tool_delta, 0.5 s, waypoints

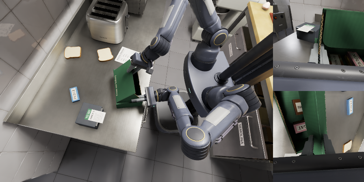R 16 608 398, -53 84 -6, -84 -53 -10, 23. L 34 679 257, -98 14 -13, -13 1 99, 2. Base. Camera 783, 7 91 41, 100 -7 0

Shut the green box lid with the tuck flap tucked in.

R500499503500500500499 L501501499498500499526 B500500500
